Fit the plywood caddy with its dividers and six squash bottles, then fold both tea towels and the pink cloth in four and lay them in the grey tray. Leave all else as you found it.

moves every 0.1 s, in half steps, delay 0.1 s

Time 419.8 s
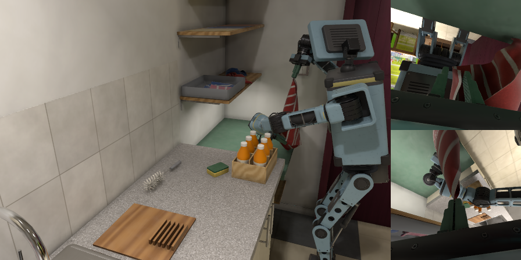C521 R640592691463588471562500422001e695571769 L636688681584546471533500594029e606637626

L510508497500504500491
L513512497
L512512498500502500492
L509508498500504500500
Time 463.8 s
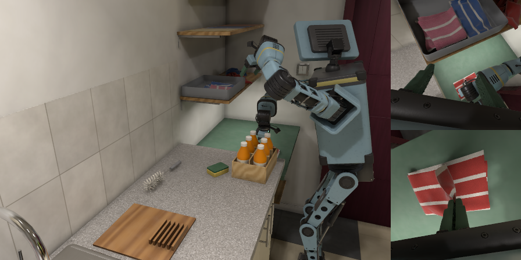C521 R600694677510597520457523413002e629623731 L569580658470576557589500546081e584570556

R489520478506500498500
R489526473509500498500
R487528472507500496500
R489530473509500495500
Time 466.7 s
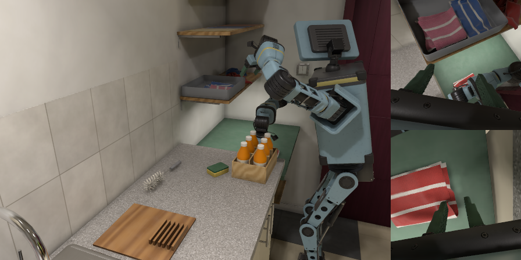C521 R592696659503600506457507410033e628628723 L569580658470576557589500546081e584570556

R521444555493500504500e518468579
R528456570493500504504e529476590
R533472579494500502500e539486592
R536482582494500502500e546490589
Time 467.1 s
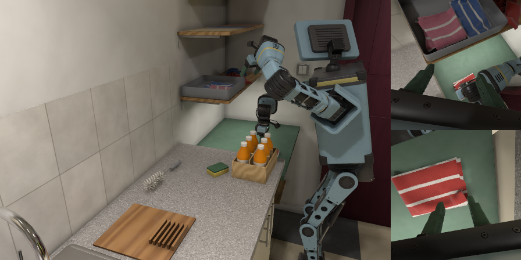C521 R597685671500600500456500410044e634623741 L569580658470577557589500546081e584570556

R534494580496500501500e551494582
R533502576496500501500e551498572
R527510565
R524512555497500500503
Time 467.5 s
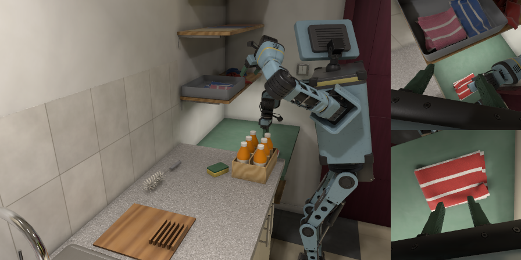C521 R605684688498600496456496410044e645622757 L569580658470577557589500546081e584570556

R517510540
R511508527
R504504512500500500500
hold
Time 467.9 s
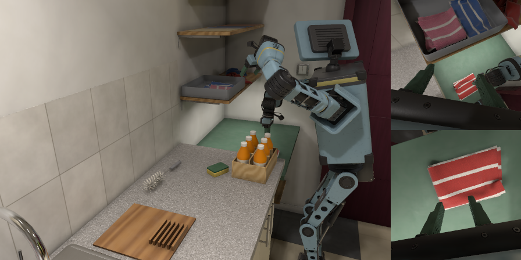C521 R608686695498600495456495410047e650623762 L569580658470576557589500546081e584570556

R500500500
hold
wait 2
R502512506498500501500
R504524512494500502500
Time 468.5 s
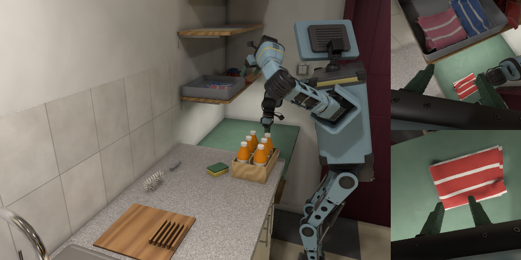C521 R608687696497600495457494410047e651623763 L569580658470577557589500546081e584570556

R508536516493500504500
R509542521491500505500
R512550524489498506500
R513554525489498506500
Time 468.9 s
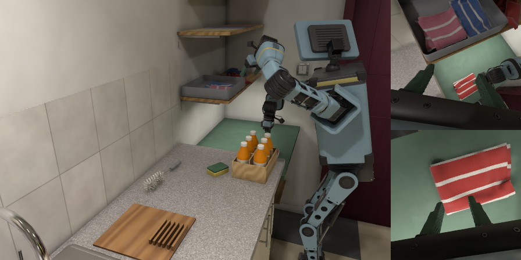C521 R610695700494599488457487411047e659628767 L569580658470577557589500546081e584570556

R512558524488498504500
R509558521488498504500
R506554513
R504546507
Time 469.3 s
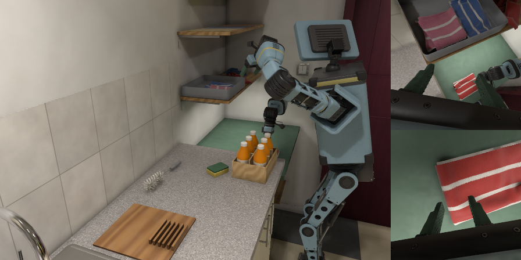C521 R613708704492598481459479411047e666634770 L569580658470577557589500546081e584570556

R501534502
R501524502
R500512500
hold
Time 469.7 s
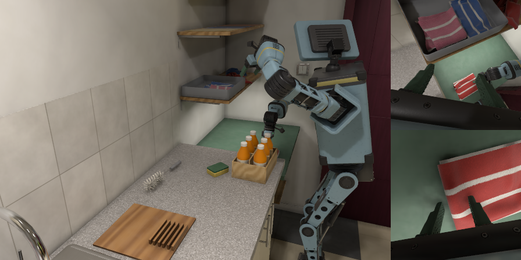C521 R613712705492598481459479411047e667636769 L569580658470576557589500546081e584570556

hold
hold
R500506500504500499497
R499506498507500496492
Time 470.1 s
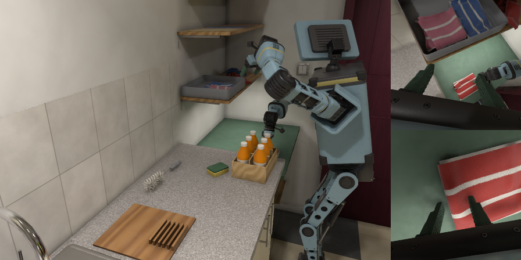C521 R613713705492598483459481411044e666636769 L569580658470577557589500546081e584570556

R498506494
R496504493497500503495
R495502491493500504500
R495502491493500504494
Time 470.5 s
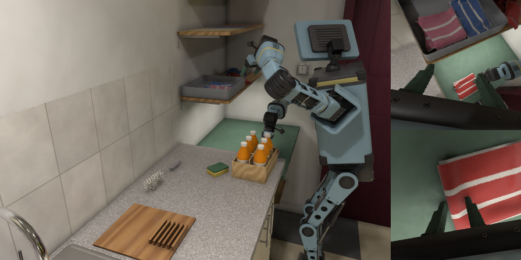C521 R613713704493598484459482411034e665636768 L569580658470577557589500546081e584570556

R495504491493500504500
R495502491491500505492
R494502489488500504500
R496502493488500504496e511498507
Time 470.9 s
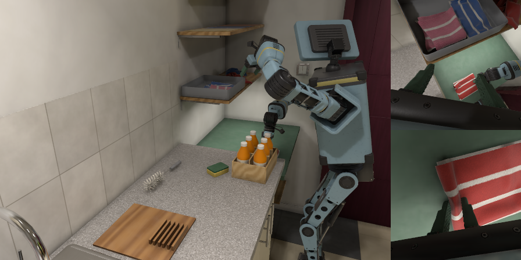C521 R612713703490597478459476412022e667637769 L569580658470577557589500546081e584570556

R498502494487500506500
R498502494485500507495
R495504491484500508500
R496504493485502507493
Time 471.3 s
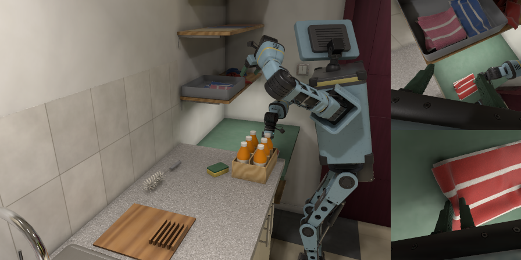C521 R612713702486594469460466415014e671637771 L569580658470577557589500546081e584570556

R496504493489500506493
hold
hold
hold
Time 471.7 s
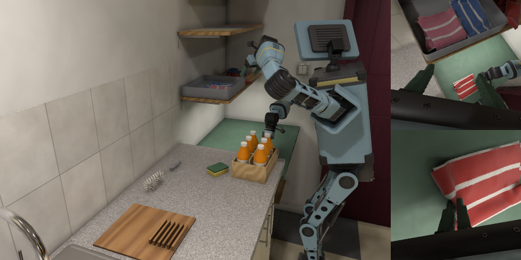C521 R611713701484592465461461416006e672638771 L569580658470577557589500546081e584570556

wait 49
R497494497
R496482495
R495472494
R495464494500500500495
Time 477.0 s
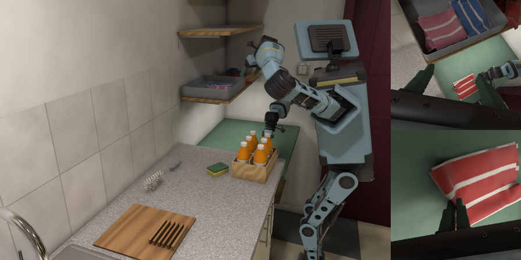C521 R611709700483592465462461416005e672637772 L569580658470577557589500546081e584570556

R495458491
R496454488
R493448485500502500500
R492444481
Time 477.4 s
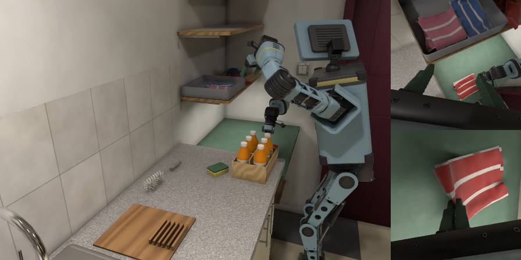C521 R610699698483592465461461417003e670633772 L569580658470577557589500546081e584570556

R491440476497502500500
R493436475497504500500
R495434481498506501500
R496432485498506501500e487468503
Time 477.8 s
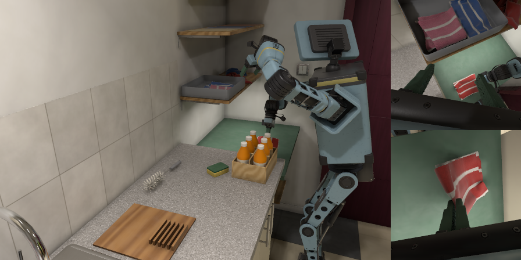C521 R608686693482592464459460418003e666628772 L569580658470577557589500546081e584570556

R500430487496506501500e491466505
R500428487496508501500e494468505
R501432492497512500500e495470504
R501432494497514503500e495470504
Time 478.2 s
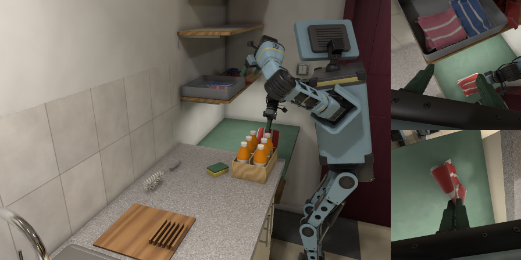C521 R608671691478591463454458422003e665621773 L569580658470576557589500546081e584570556

R502436496497516503500e499472506
R500440500497518503500e499472506
R501444504497522503500
R504450507497524500500
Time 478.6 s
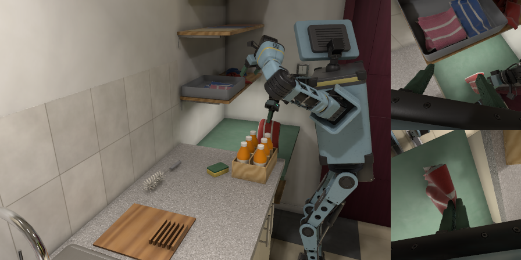C521 R608658691472589465444455430003e665615774 L569580658470577557589500546081e584570556

R505454509497526500500
R505460509498526501500
R503468510498524501500
R502472509498520501500 L500500500
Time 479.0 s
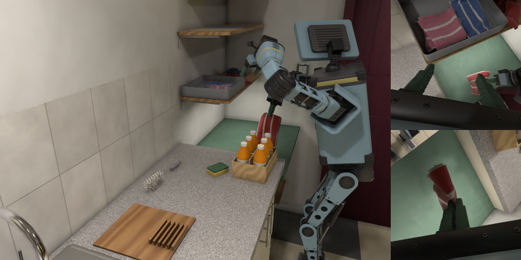C521 R609649693465589470433454442003e666611775 L569580658470577557589500546081e584570556

R502484506
hold
hold
hold
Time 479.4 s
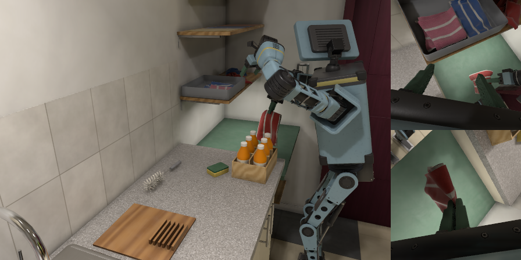C521 R610647694463588471430453446003e667609776 L569580658470577557589500546081e584570556

hold
hold
hold
R500500500500502500500
